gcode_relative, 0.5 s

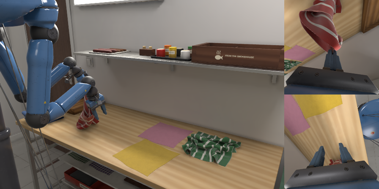R 373 -219 207, 34 0 -94, -90 29 -33, 48. L 518 2 314, 60 -5 -80, 59 70 40, 3. Base. Camera -545 -1105 724, 80 52 -30, 54 -84 -2

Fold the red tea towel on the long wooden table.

T2 G91 G1 X2.2 Y11.9 Z65.3 A-10.8 B-11.2 C13.8 S0.9
